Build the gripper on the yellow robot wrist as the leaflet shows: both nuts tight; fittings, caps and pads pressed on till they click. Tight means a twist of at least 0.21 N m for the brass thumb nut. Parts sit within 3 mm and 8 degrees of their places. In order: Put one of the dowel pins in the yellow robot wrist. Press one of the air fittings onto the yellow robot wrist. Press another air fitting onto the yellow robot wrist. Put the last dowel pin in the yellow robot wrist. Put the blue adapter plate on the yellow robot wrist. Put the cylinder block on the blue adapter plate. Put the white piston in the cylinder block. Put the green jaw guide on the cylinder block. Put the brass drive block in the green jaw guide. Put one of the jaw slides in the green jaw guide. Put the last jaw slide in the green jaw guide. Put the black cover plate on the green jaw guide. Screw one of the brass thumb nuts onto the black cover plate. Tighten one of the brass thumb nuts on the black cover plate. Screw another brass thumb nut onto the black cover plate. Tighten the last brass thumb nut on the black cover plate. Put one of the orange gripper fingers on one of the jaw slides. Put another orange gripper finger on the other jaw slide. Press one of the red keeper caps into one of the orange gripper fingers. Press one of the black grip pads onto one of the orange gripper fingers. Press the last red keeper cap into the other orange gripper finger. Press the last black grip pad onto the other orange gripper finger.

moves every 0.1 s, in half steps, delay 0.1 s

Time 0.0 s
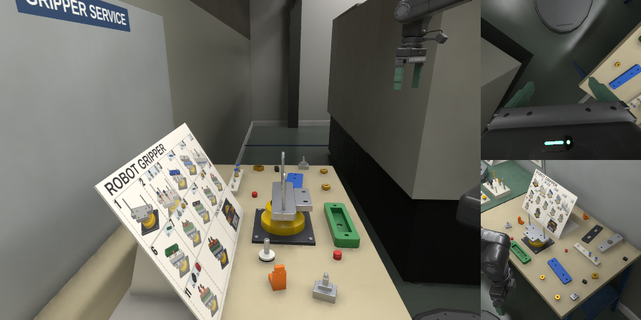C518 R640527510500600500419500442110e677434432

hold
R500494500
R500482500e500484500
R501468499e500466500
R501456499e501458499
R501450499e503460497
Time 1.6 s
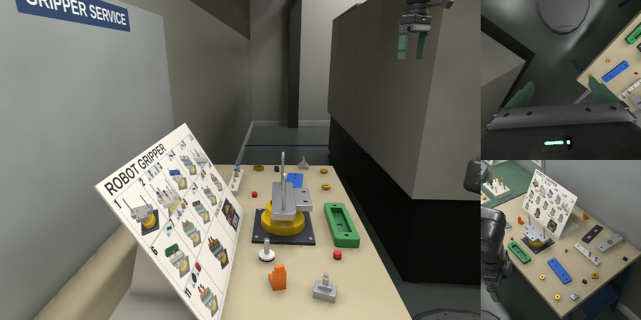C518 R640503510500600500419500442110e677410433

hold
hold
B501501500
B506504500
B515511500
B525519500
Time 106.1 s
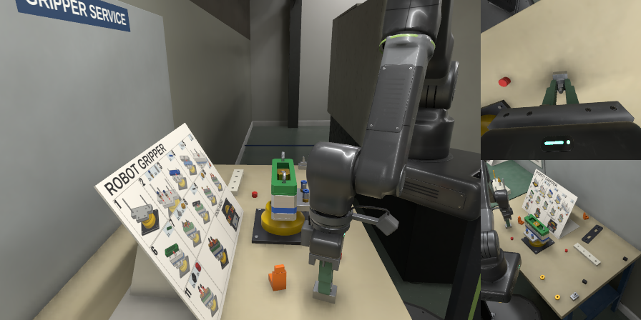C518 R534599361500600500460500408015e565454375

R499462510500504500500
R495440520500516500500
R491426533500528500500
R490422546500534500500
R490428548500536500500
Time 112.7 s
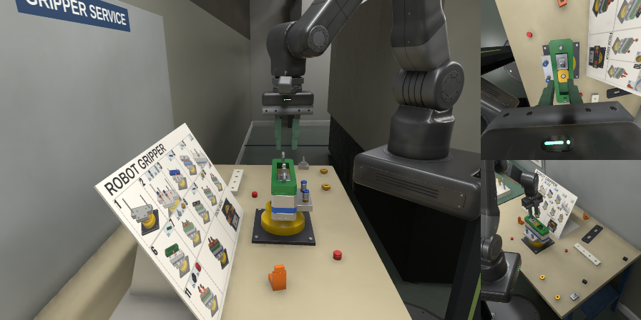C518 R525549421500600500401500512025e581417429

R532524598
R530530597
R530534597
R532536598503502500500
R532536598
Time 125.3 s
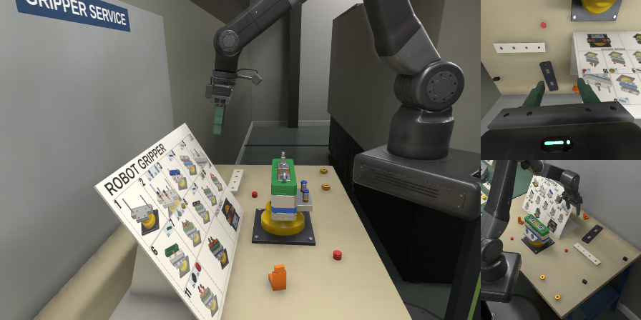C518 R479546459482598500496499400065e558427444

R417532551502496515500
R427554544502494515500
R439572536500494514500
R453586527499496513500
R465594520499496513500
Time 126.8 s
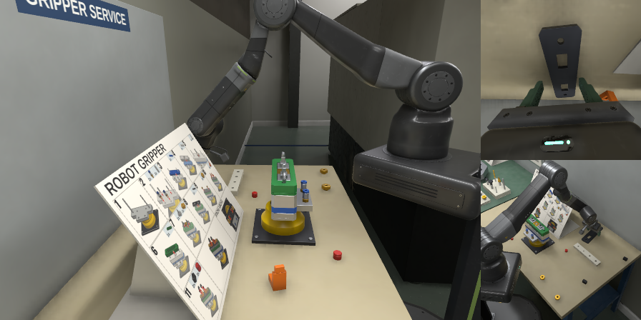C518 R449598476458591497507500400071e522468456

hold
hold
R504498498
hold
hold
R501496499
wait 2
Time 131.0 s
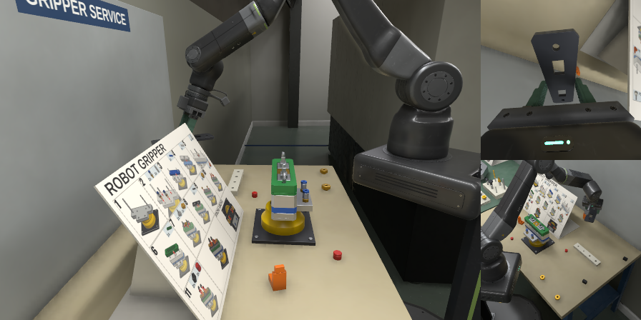C518 R453552470462591481543500410056e542441456

R540402472500468500500
R550410464500468500500
R564426455500468500500
R573442448500468500500
R583466441499468499500
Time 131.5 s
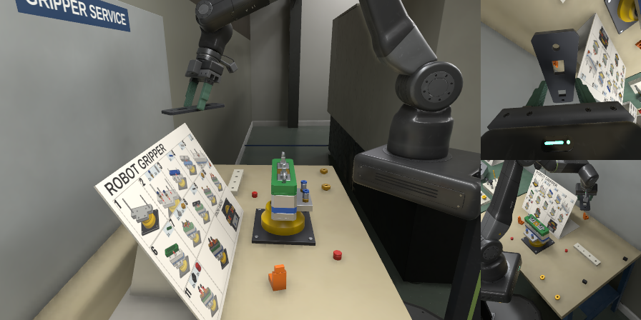C518 R467529461469591471569500427056e559427453

R590490436499466499500
R591506437500466500500
R590512436500468500500
R591514437500470500500
R591516437499470499500
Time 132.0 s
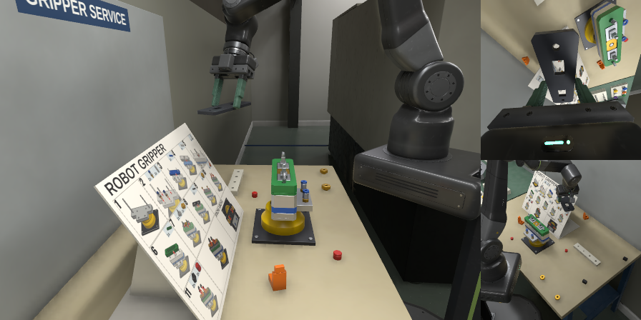C518 R491528443479591463588500452056e574419448

R590520439499470499500
R587526442500472500500
R583536443500474500500
R579546448500474500500
R564560458500476500500
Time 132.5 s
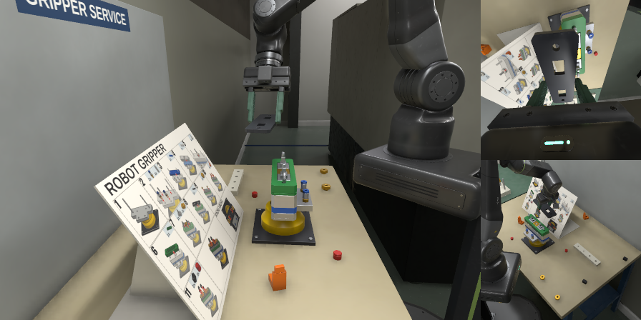C518 R514537427490591459597500477056e583415443

R548568469499482499500
R529560483499490499500
R513544495
R506522500
hold
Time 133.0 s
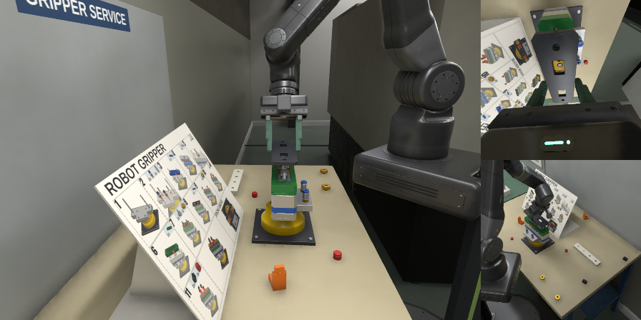C518 R523552420495590458599500488056e575418439

R501498501
hold
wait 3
R500498503
hold
hold
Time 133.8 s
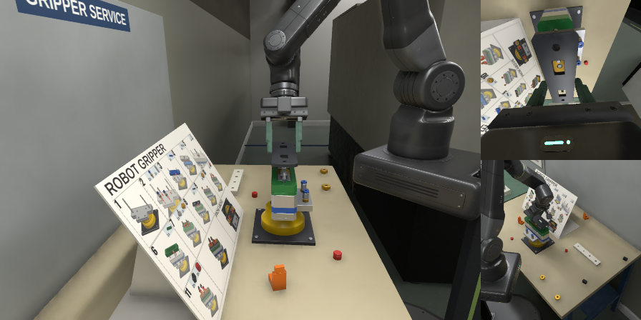C518 R523552420495590458599500488056e574419439

hold
R503500500
R503506500
R503508500
R503508500
R504510501
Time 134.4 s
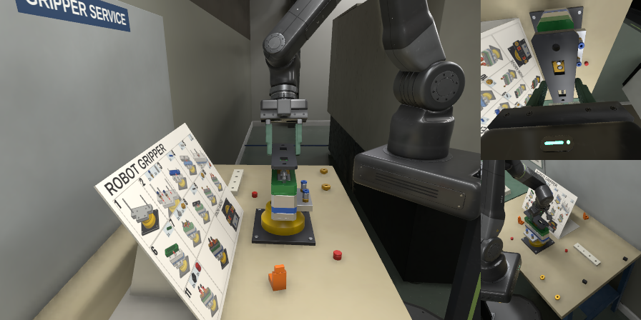C518 R523554420495590458599500488056e573419439

R503510503
R501508501
R501508501
R501510501
R501510501
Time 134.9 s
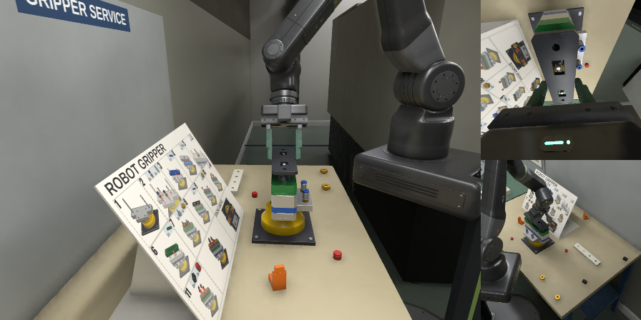C518 R523557420495590458599500488056e570421439

R501508501
R501508501
R501508501501500501500
R501510501
R503510500
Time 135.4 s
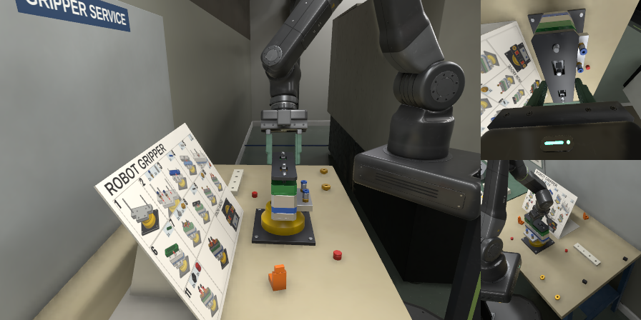C518 R523560420495591458599500488056e567422438

R503510500
R501508501
R501506501
hold
hold
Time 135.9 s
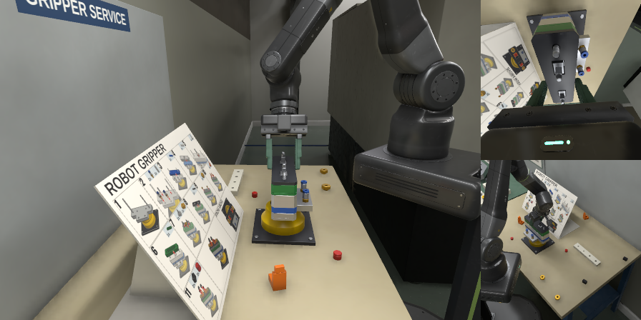C518 R523563420495591458599500488056e564424438

R501500501500500500510
hold
hold
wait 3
R503496500
R503482500
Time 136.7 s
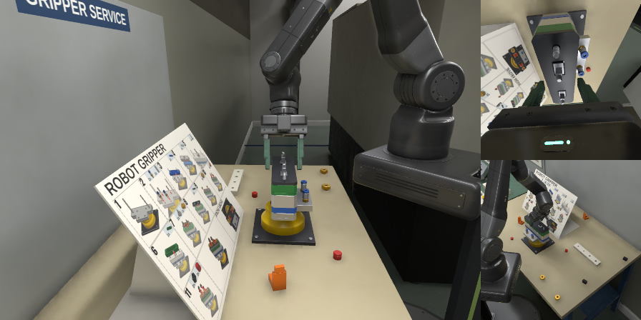C518 R523563420495591458599500488066e564424438

R504462504
R513442515503498500500
R527436530506494500478
R547458555508490500500
R561490576513488498500
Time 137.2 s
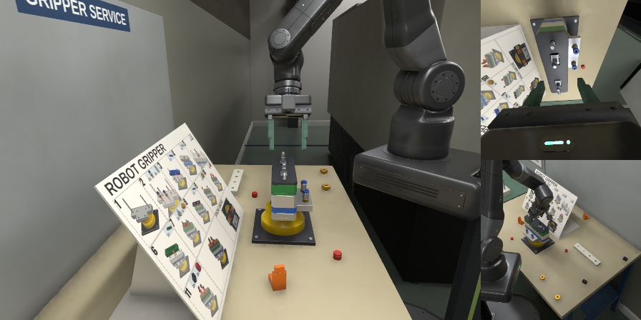C518 R527551425496592461600501491064e577418440

R565518583515488498500
R564536581517486499500
R562546580517484499500
R562552577518484501500
R562556577518484501500
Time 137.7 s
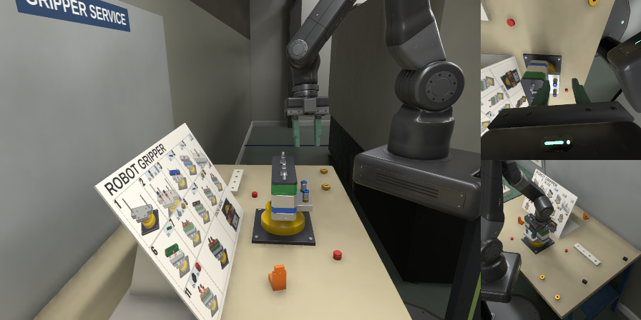C518 R544558448501597474600500504044e580416446

R559558577518484501500
R556562574520484502500
R555566570519484504500
R550572566517486502500
R545578561517486502500
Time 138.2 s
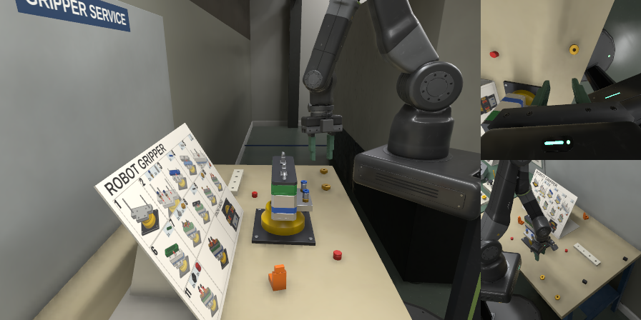C518 R560575468501600490598501519044e565423455

R536582547514488502500
R528582534511492502500
R519568521
R510550510504498501500
R504526501
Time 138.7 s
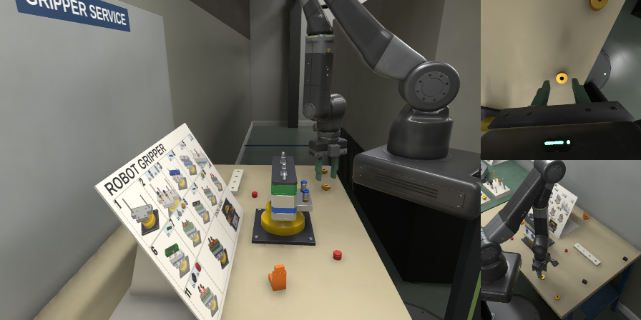C518 R567595477500600500596500526044e542445472

hold
hold
hold
R503500500
hold
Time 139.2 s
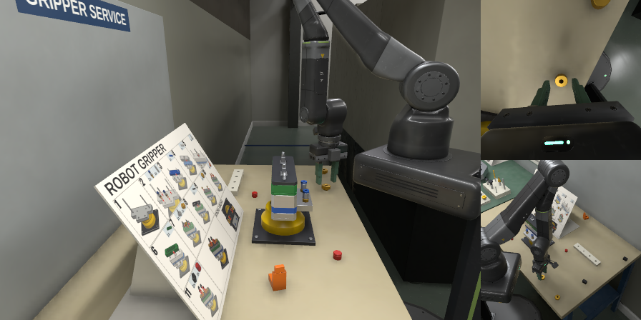C518 R567597477500600500596500527044e540448475

R501502501
R500504500499500499500
R500504500
hold
R503500500
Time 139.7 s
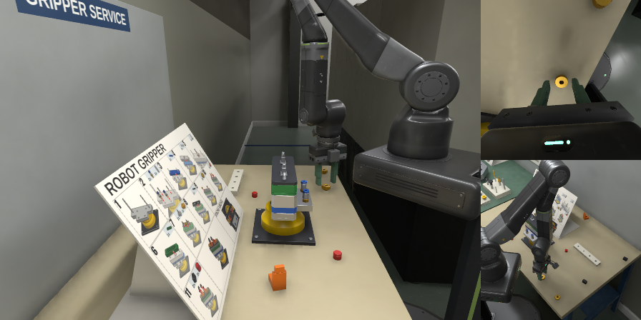C518 R567598478501600500596499527044e540449476

hold
hold
hold
R501504499501516501500
R501508499501532501500
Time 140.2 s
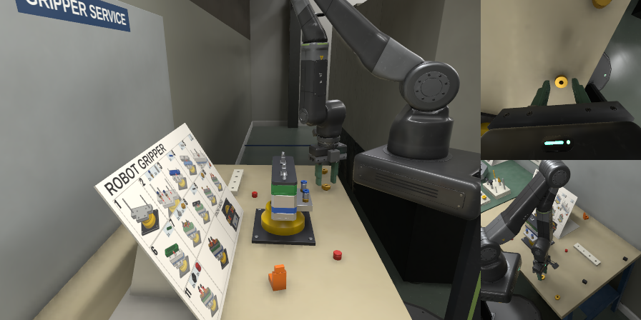C518 R567598478501600500597499525044e540449476

R501512501500536500500
R503514500500538500500
R503514500499538501500
R503510500499534501500
R503506500500522500500
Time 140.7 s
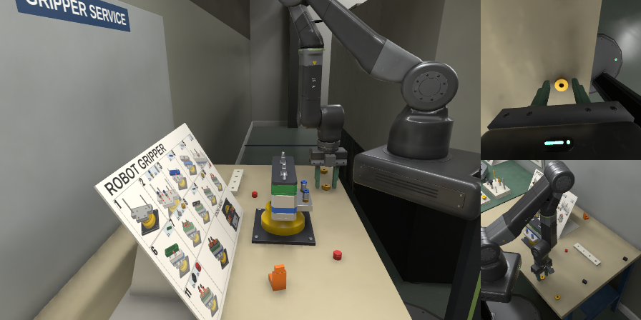C518 R567602478500600500599500490044e539453482

hold
hold
R501498499500500500460
R501498499500500500460
R501500499500498500460
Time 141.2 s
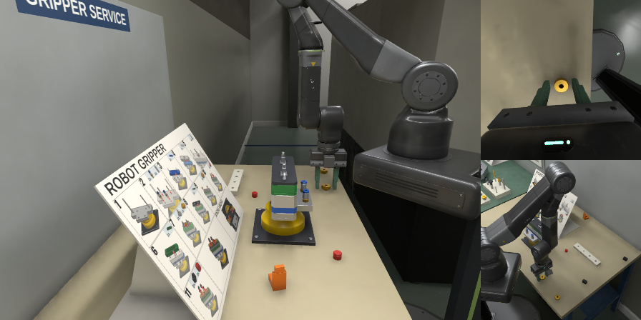C518 R567602478500600500599500483044e539454483

hold
R501498501499500501473
hold
hold
R501500499
